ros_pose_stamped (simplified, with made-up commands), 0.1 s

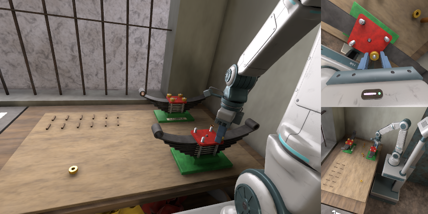R 346 -106 143, 0 0 -100, 63 -78 0, 33. Base. Camera -32 256 462, 86 -27 -44, -25 -96 11
pose: {position: {x: 0.3461, y: -0.1058, z: 0.1435}, orientation: {x: 0.943, y: 0.332, z: 0.000, w: 0.001}}
gripper: {position: 0.0335}
base: {forward: 0.0000, left: 0.0000, turn_left: 0.000}

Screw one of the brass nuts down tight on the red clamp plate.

pose: {position: {x: 0.3460, y: -0.1057, z: 0.1436}, orientation: {x: 0.903, y: 0.430, z: 0.000, w: 0.000}}
gripper: {position: 0.0330}
